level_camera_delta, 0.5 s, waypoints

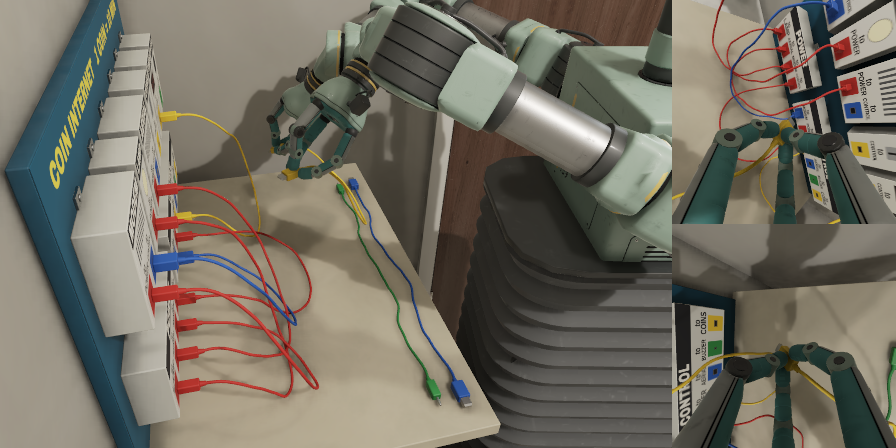R -116 514 1002, -54 83 16, 80 56 -22, 7, tips 0 -4 145, 15 6 145, -13 6 146. L -60 411 728, -60 65 -47, -52 -76 -40, 8, tips 0 5 144, 14 -6 145, -14 -6 145. Base. Camera 1504, 0 58 81, 100 0 0

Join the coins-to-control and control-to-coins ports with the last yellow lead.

R406513496500457518493t500505497i482496491m519495490 L398460573499541504492t500497499i482504490m519504490 B500500500
